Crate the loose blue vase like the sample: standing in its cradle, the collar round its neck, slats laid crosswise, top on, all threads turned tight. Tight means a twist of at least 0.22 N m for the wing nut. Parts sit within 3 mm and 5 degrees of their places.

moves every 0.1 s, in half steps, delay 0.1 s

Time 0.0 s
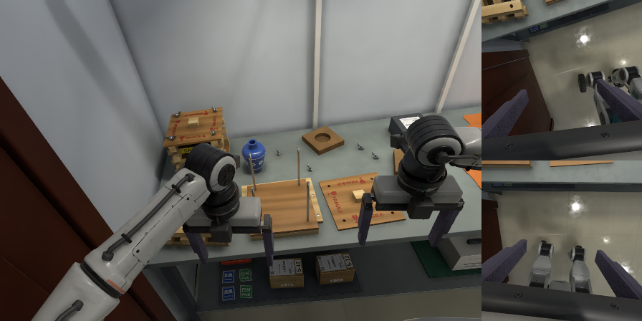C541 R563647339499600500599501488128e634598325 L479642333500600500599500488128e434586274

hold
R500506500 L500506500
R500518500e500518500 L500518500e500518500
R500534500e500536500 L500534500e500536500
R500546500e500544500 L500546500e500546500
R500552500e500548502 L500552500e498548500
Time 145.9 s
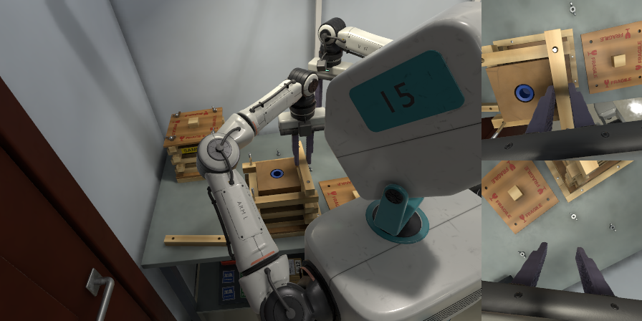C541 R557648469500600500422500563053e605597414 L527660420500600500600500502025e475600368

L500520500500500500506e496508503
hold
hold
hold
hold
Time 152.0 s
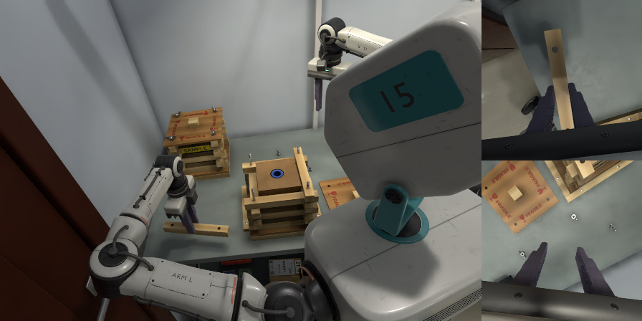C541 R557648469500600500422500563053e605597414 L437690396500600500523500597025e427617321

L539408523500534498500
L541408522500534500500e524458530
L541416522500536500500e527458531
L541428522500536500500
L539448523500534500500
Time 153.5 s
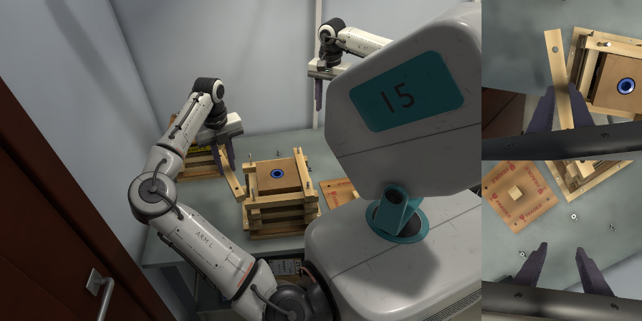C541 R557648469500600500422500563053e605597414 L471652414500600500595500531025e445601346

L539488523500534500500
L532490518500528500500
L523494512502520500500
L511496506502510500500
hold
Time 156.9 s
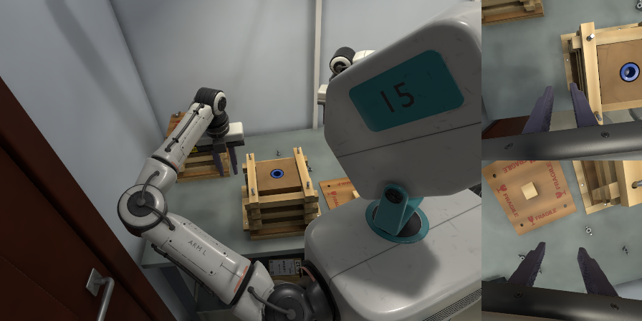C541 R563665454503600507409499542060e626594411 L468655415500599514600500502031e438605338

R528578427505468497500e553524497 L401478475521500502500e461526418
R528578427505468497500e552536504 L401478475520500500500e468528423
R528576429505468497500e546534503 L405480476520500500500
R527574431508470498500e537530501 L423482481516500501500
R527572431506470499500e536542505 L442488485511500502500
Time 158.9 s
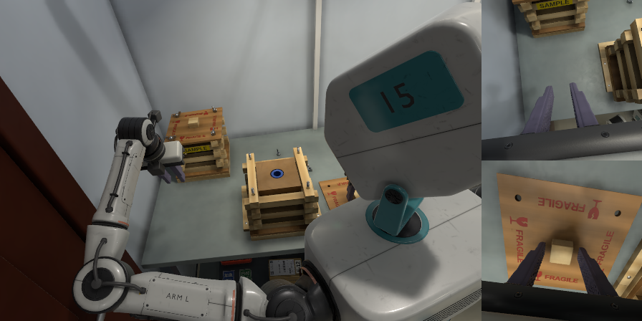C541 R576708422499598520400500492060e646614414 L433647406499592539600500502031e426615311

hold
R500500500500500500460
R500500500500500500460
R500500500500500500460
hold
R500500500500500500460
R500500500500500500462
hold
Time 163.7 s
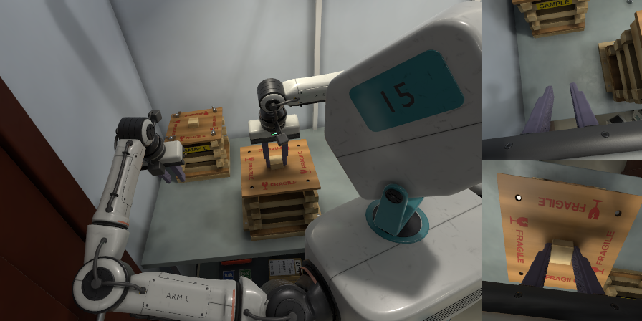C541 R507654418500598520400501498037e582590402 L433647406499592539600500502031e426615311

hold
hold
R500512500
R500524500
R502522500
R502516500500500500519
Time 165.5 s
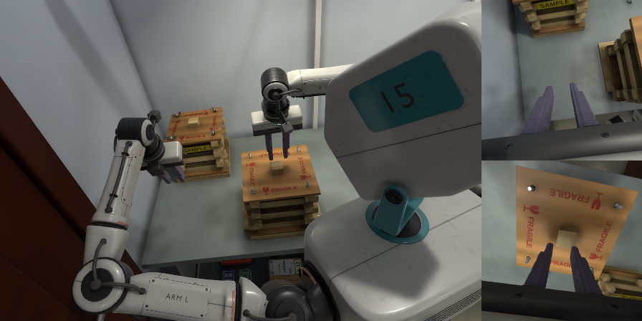C541 R510649423499598518400500492032e584590403 L433647406500592539600500502031e426615311

R557494580489470498500
R560502584489470498500
R562502583489470498500e532522526
R560500582491470496500
R560502582493470495500
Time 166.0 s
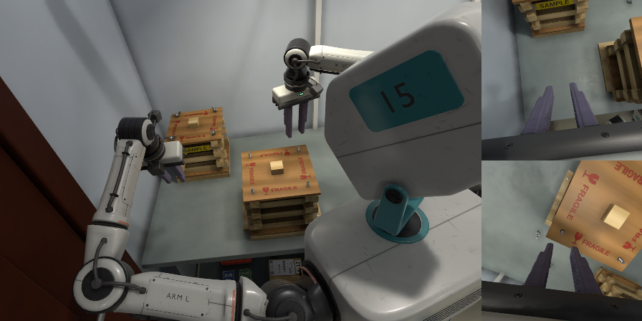C541 R526647445497600507406500465032e596595411 L433647406499592539600500502031e426615311

R557518578493470495500
R553536571493472495500
R534566548495482497500
R515592523500492498500
R506604511502496498500
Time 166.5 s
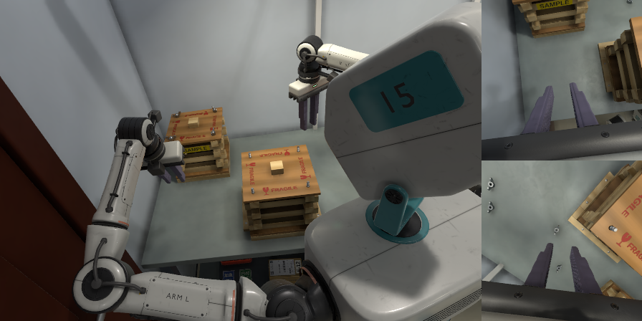C541 R539658463499600500417499445032e598604417 L433647406499592539600500502031e426615311

R505604505500498500500
R503604505500498500500
R503604505500498500500
R503604504
R503600505e504538511
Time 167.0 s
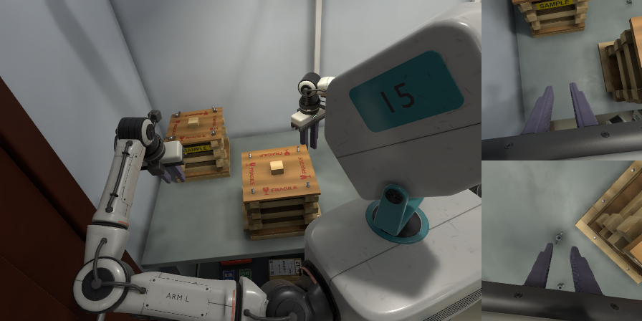C541 R540688464500600500418500443032e603617423 L433647406500592539600500502031e426615311

R503582504500498500500
R500558502
R500530502
hold
hold
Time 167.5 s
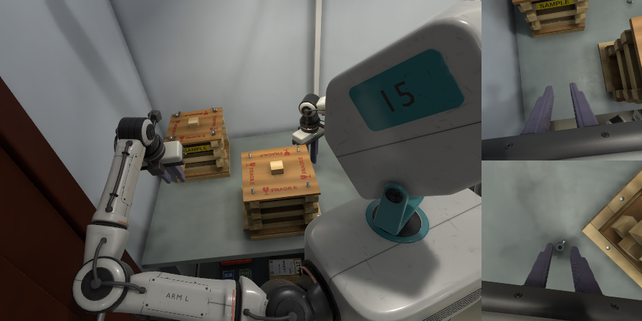C541 R541704465500600500418500442032e603625425 L433647406499592539600500502031e426615311

hold
R501500504
R502502508
R501518504
R500532500
R500532500
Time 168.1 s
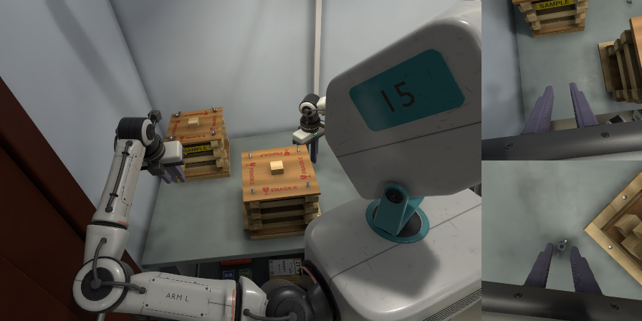C541 R541706466500600500418500442032e603626425 L433647406499592539600500502031e426615311

R500524502
R500514500
R500504500
hold
R500498502500500500468
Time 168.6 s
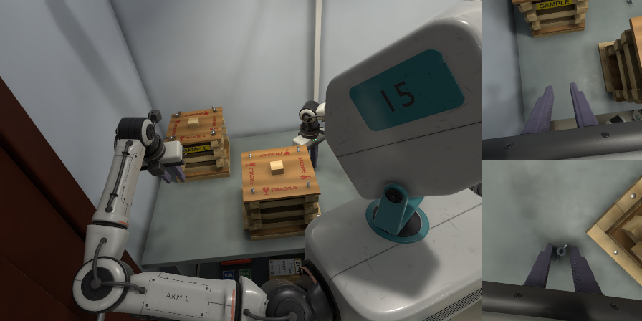C541 R541711466500600500418500442032e603629425 L433647406499592539600500502031e426615311

hold
R500500500
hold
hold
hold
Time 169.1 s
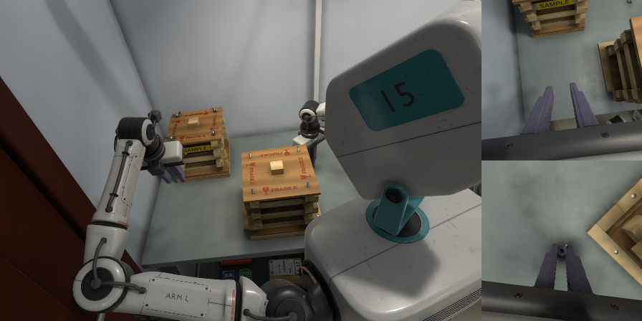C541 R541711466500600500418500442015e603628425 L433647406499592539600500502031e426615311

hold
hold
R500470498500498500500
R500436498
R499410496500496500500
R499398494498494500500
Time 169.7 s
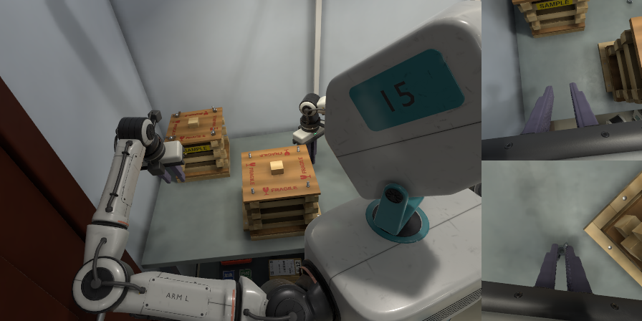C541 R541702466500600500419500441015e603625425 L433647406499592539600500502031e426615311

R497394496498494500500
R497394496500494500500
R497394495500494498500
R499394494500494498500
R499396494500492500500
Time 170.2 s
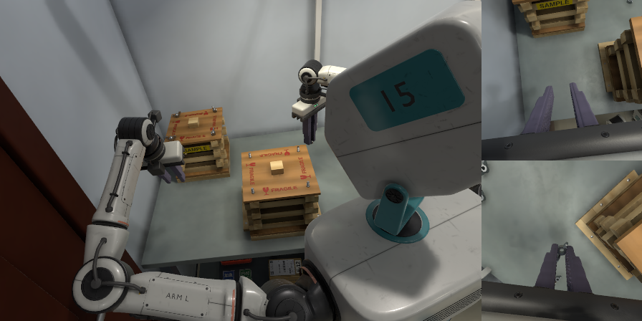C541 R541672465500600500423500436015e602613422 L433647406499592539600500502031e426615311

R496398493500488500500
R493420487500480500500
R490446480500470500500
R491470477500464500500
R491488477500464500500
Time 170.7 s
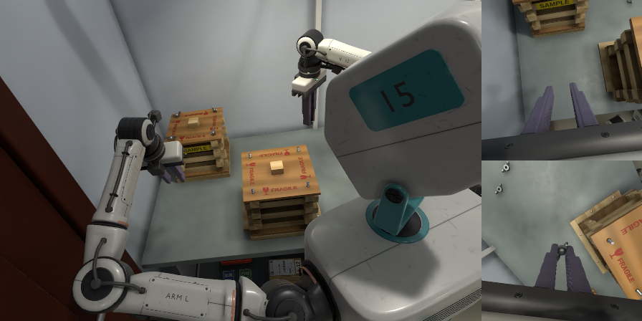C541 R539650461500600500437500422015e597604417 L433647406499592539600500502031e426615311

R489496478500464498500e500490492
R489496478500464500500
R489494476500464500500
R489496478498464500500
R489496478498464500500
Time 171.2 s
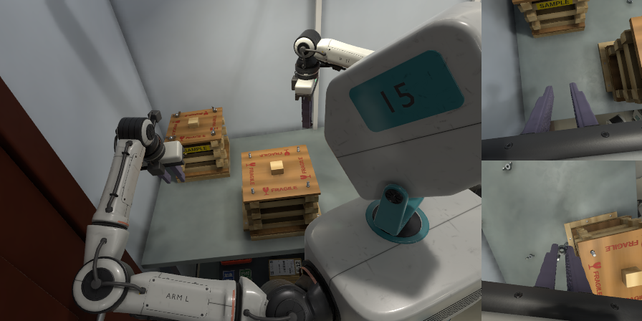C541 R536648454500600500468500405015e597601416 L433647406499592539600500502031e426615311

R489496476500464500500
R491494475500464500500
R491494477500464500500
R489496478498464500500
R489498476498464500500
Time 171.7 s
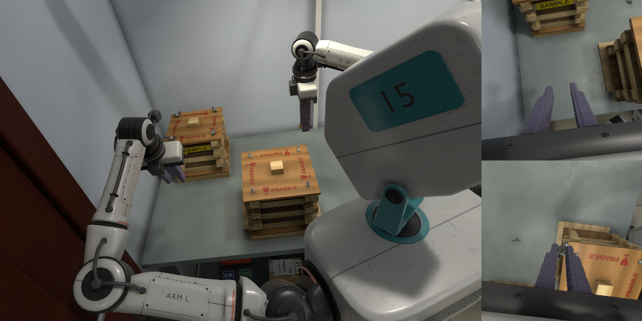C541 R533647448500600500503500400015e598601415 L433647406499592539600500502031e426615311

R489506476500464500500
R489516478500464500500
R492530481500472500500
R495540487500480500500
R497528495
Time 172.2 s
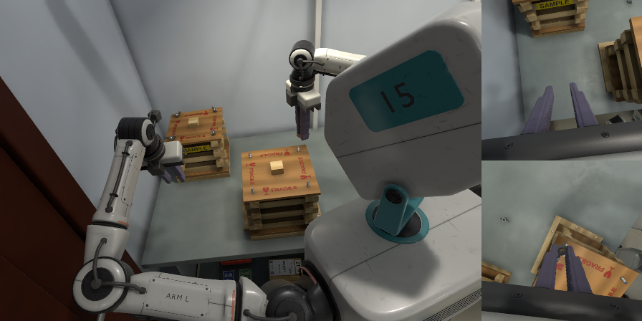C541 R531652442500600500533500406015e599602416 L433647406500592539600500502031e426615311

hold
hold
hold
R493500493
R483500489500498500500
R481500486
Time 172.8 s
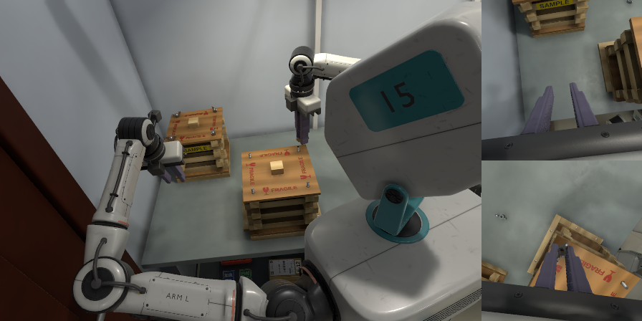C541 R530654441500600500535500407015e599604417 L433647406499592539600500502031e426615311

R483504487
R488506492
R496510499
R500514500
R502514500
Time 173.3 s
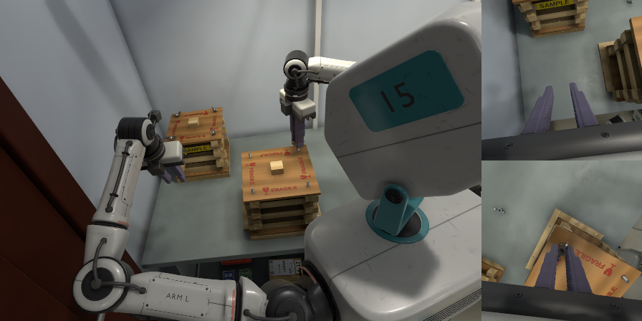C541 R526655438500600500537500407015e596604417 L433647406499592539600500502031e426615311

R500512500
R500512500
R500512500
R500510502
R500506502
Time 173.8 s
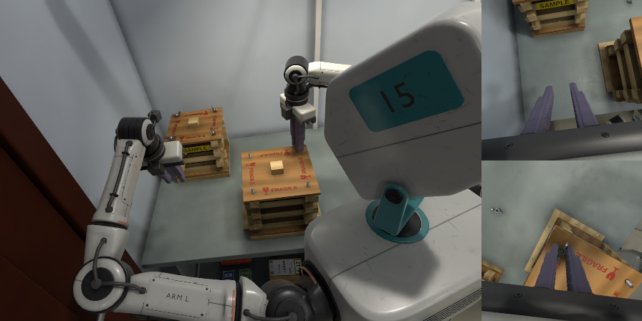C541 R526659438500600500536500407015e597605418 L433647406499592539600500502031e426615311

hold
hold
R500504500500500500529
hold
hold
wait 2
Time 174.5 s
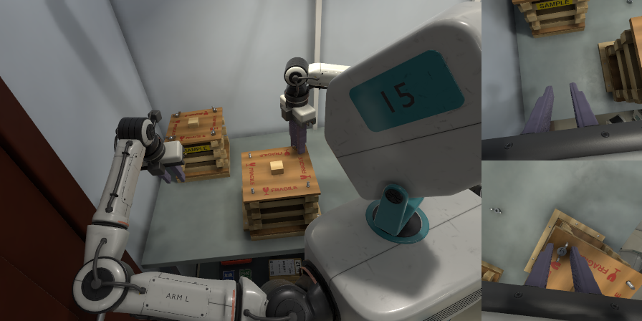C541 R526660438500600500537500407042e597606418 L433647406499592539600500502031e426615311

hold
R490498500
R473496497
R463496499
R464498505
